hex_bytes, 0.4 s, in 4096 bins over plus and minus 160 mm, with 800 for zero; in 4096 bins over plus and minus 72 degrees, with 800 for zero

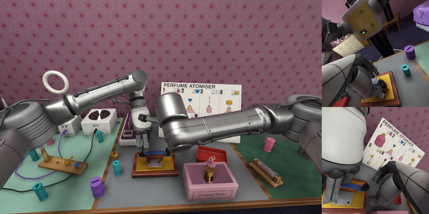R 45 381 441, 0 100 -1, 33 1 94, 43, tips 14 21 134, 25 80 136, 6 80 135, -11 43 71. L -80 389 445, 0 100 0, -36 0 93, 33, tips 15 -26 134, 25 -76 135, 7 -75 135, -11 -43 72. Base. Camera 1299, 0 45 90, 100 0 0

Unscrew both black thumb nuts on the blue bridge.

89C82F8637FB8018CC95C800800800800800800800800800800800800807805818800800800AE6800800800800800800800800800800800800800800800
